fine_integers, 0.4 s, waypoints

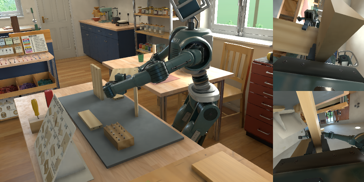R 376 25 188, 0 100 -2, -100 0 0, 18. L 408 139 265, -43 -90 -1, -1 0 100, 18. Base. Camera 320 1534 737, 3 -93 -37, -100 -1 -5
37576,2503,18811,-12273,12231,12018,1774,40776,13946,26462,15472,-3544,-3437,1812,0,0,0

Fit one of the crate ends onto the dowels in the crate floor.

37616,2488,18815,-12289,12210,11991,37,40890,13721,24040,17205,-3754,-3100,0,1,-8,-1
